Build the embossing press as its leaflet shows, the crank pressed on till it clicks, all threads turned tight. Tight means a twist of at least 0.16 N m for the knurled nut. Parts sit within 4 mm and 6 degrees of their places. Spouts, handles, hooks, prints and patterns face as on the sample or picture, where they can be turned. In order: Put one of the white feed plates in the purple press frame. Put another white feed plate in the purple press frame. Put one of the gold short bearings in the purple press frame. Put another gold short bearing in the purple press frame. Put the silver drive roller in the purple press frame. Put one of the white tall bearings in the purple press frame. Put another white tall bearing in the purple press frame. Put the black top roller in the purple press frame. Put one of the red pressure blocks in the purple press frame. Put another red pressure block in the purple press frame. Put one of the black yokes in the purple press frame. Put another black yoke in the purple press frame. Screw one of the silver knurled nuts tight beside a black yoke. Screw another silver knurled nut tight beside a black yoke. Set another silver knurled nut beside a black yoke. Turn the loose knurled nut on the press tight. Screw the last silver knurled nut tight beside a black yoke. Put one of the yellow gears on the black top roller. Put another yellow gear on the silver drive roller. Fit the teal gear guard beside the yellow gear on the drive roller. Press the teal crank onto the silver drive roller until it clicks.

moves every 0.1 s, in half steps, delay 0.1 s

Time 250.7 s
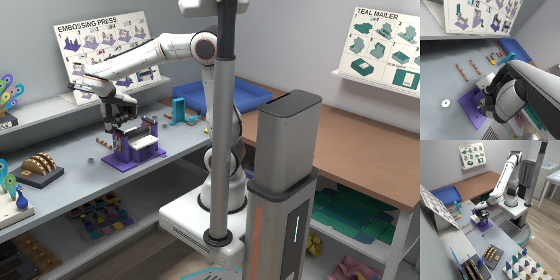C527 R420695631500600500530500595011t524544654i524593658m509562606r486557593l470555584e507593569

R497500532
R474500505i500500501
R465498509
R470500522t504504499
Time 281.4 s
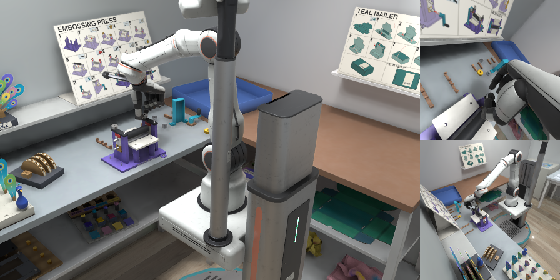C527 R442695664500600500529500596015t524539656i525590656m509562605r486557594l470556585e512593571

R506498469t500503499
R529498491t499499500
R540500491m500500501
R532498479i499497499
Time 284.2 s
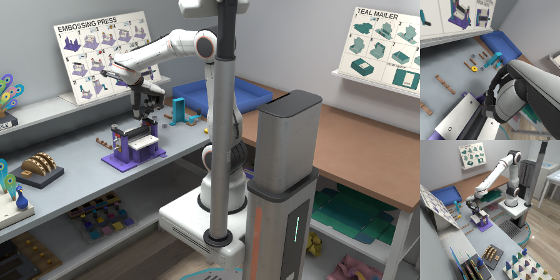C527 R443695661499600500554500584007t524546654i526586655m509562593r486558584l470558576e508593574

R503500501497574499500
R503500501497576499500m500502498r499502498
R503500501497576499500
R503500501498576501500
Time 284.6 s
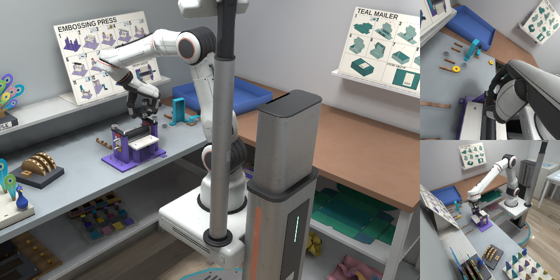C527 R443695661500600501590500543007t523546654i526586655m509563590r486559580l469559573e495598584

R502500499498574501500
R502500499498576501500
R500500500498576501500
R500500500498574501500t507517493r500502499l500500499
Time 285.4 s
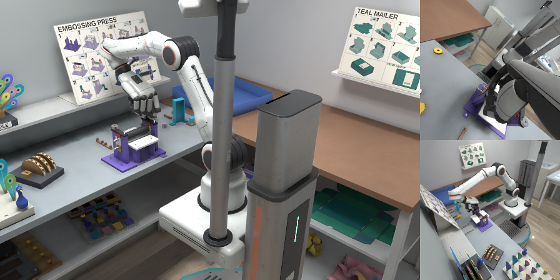C527 R443695661501600501578500438006t521547653i527586655m509564589r486561579l469559572e483610604

R497500499499572503500
R497500499499556503500
R497500497499538503500
R499498498500490500500
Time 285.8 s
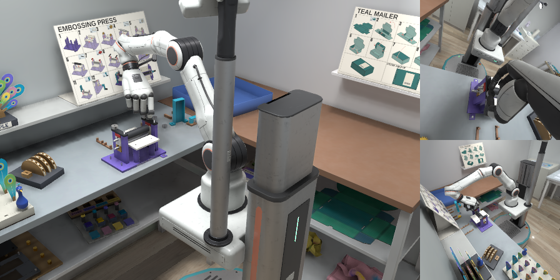C527 R443695661501600500540500409007t520547653i527587656m509564589r486562579l469559572e486612609

Rt510516493
hold
hold
hold
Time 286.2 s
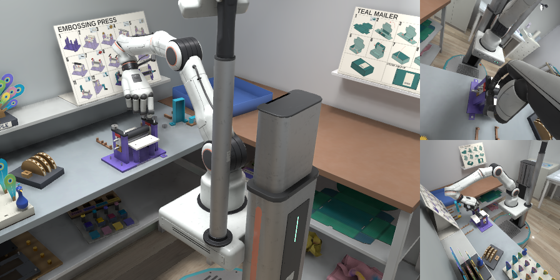C527 R443695661502600500545499411007t522547653i527587656m509564589r486562579l469559572e485612609

Rt506511496i501490495
Rt501503499i500497499
Rt500499500i500501500
R502500499t500498500i500502500
Rt501498500i500502500
Rt501497500i500502500
Rt501494501i499505500m500499504r500499502l500499502
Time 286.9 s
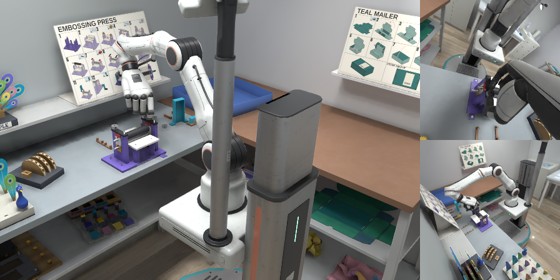C527 R443695661502600500545500410010t522545654i527589656m509564589r486562579l469559572e485612609

Rt501494501i498504500m500499508r500495505l501497507
Ri498503500m500499508r500499507l501498505
Rt501499500m499500509r500499505l502497505
Rt501500500m499499507r500502506l501499506
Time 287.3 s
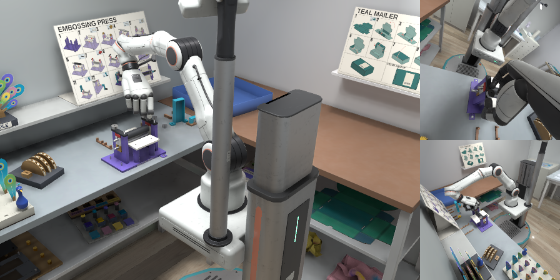C527 R443695661501600500544500410018t523539654i525594656m509563598r486559585l469556577e486612609

Rm500499506
R502496499m500500503r500500503l500501504
R504492498500498500500m500500502r500499502
R506488499501492502500
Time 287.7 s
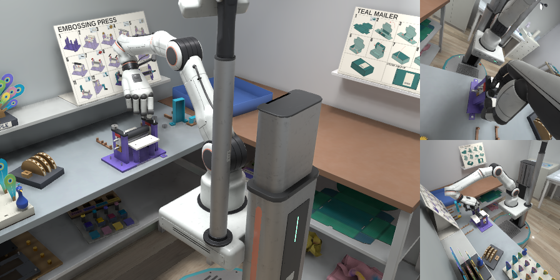C527 R443694661502600500544500410018t524539654i524594656m509562605r486559591l469556584e486612609

R511490504497480503500r500499502
R517494508496468506500
R524504509494456507500r500499502
R528510509494448507500i500501500
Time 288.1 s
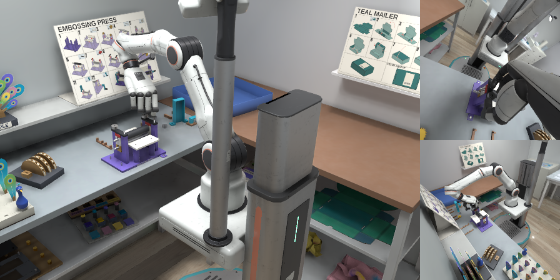C527 R445693663498600498560500420018t524539654i524594656m509562605r486558593l469556584e486611608

R527514512494448505500
R527512512494446505500
R527512512491446504500
R527512512491446504500
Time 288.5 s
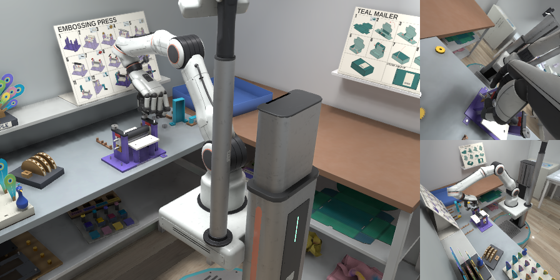C527 R451696665495599491587500450018t524539654i524595656m509562605r486557594l469556584e487609605

R524512515493448503500
R523512516492448501500
R517510519491448500500
R513508523493448499500
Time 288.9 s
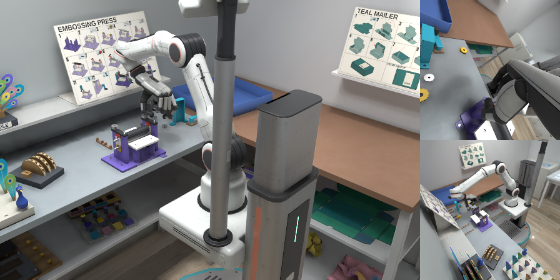C527 R456699668498598481599500488018t524539654i524595656m509562605r486557594l469556584e488607603

R509506525493448499500
R506506528493448499500
R507506530492446497500
R507506530492446497500
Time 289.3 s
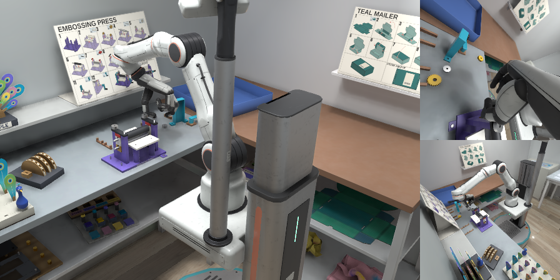C527 R458700673507596475596500527018t524539654i524595656m509562605r486557594l469556584e488607602

R506506528494446496500
R505506526493446494500
R503506527495446494500
R505506526495446494500
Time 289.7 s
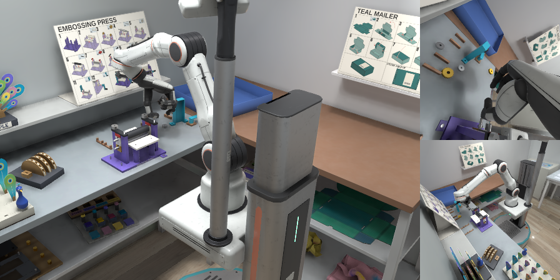C527 R460702680522594473577500564018t524539654i524595656m509562605r486557594l469556584e489606600

R504506524495446494500
R504506524497448493500
R506508524499448492500
R508508523499446492500
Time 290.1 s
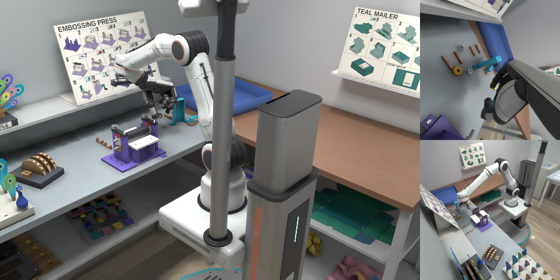C527 R461704686538591481545500589018t524539654i524595656m509562605r486557594l469556584e491603597

R508506523500446491500
R506506524501446493500
R508506523501446493500
R508508523503448492500
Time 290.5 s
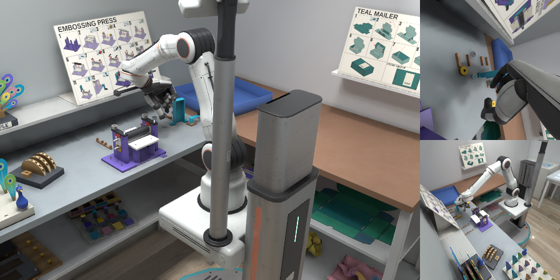C527 R463705692549587497506500600018t524539654i524595656m509562605r486557594l469556584e495600593

R508508523503450492500
R502514530503454492500
R489524540503468497500
R475534546502482499500
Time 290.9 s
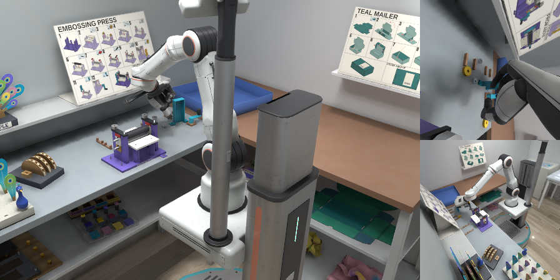C527 R464708699553583516471500596018t524539654i524595656m509562605r486557594l469556584e500598590

R468540545503492501500
R473538537
R483528521
R495516509
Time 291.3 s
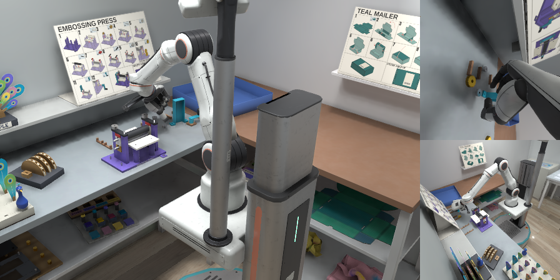C527 R457716708553583519466500594018t524539654i524595656m509562605r486557594l469556584e494603598

R501506502
hold
hold
hold
hold
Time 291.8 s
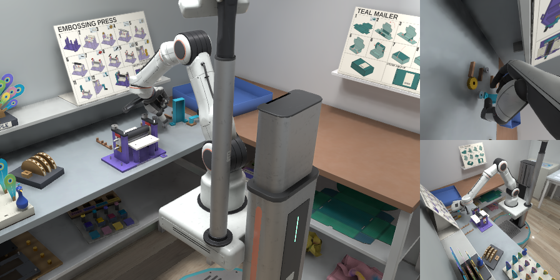C527 R457718709552583519466499594018t524539654i524595656m509562605r486557594l469556584e493604600

R504506498500496500500
R506516499500494500500
R510530502500492500500
R511536504499492498500
R510532502500494500500
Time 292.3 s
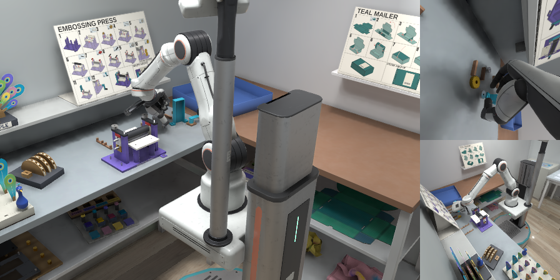C527 R458722709552583521462500593018t524539654i524595656m509562605r486557594l469556584e493604600

R506524499t501503500i500498500
R506514499t501505500i500495500
R503508501
Ri500495500
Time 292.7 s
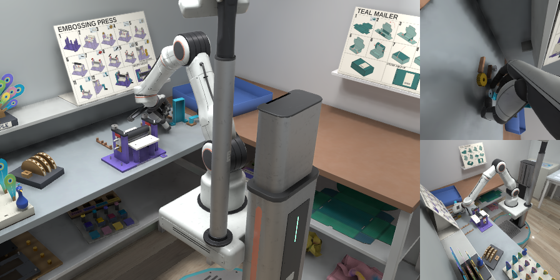C527 R459727710551583522460500592014t524542654i524593656m509562605r486557594l469556584e492606603

Ri500495500
Rt500501500
R501500497t500502500i501495500
Rt500499500i500499500
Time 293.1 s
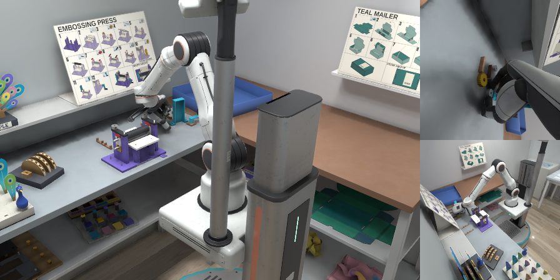C527 R459728710551583523460500592010t524544654i525589657m509562605r486557594l469556584e492606603

Rt501502499i501497499m500500499r500500499
Rt501506497i501494497m500500496r500500496l501500496
R503496497499498498500t501508497i501492496m500500495l501501496
R502488495m500500495r500500496l501501496
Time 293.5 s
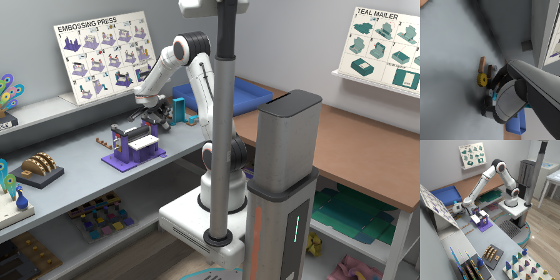C527 R459728710551583523460500592008t525545654i525587656m509562603r486557592l470556583e492606603

R500468485500502500500t501506499i501495499m500500495r500500496l501501497
R498448472500504500500t500503499i500498500m500500496r500500496l501501497
R497428455500506500500t500504499i500497500m500500496r499501496l500501497
R498418442497508499500t501505498i501496498m500500496r499501496l500501497
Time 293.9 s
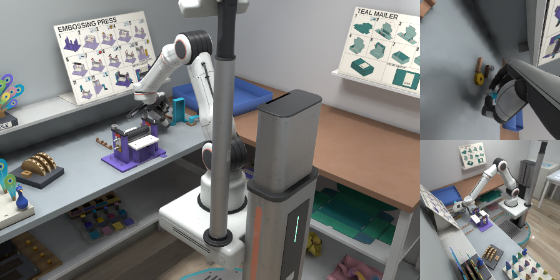C527 R459722707552583522460500592007t524545654i525586656m509562597r486557587l470557578e494603599

R495414430497510499500t501506498i501495498m500500496r500501496l500501497
R495420421497510499500i501494497m500501496r500501496l500501497
R495430410499510498500t501507497i501493497l500501497
R496442403499510498500t501508497i501492497m500502498r499502498
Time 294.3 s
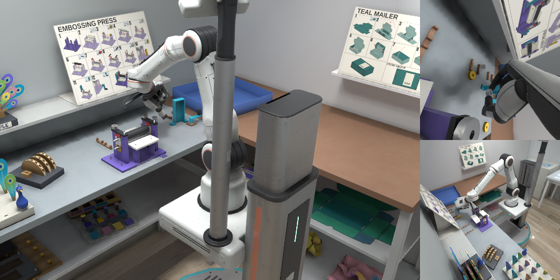C527 R458705692552583519466500594007t524545654i525586656m509562591r486559582l469559574e501597585

R494452395497510499500i501493497
R495456392496512500500t501509497i501492497m500501499r500502499
R493460393495512498500
R494464400497510497500
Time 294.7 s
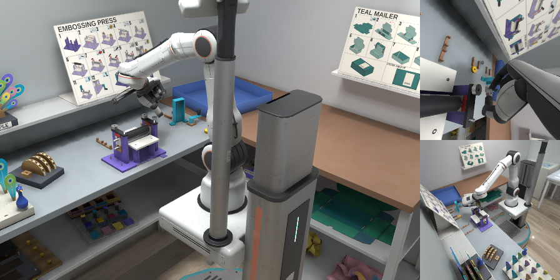C527 R457693671553583517472499596008t524545654i525585656m509564589r486560580l469560572e510593573

R495476417497508497500
R498490442497508499500
R499504470
R501508488
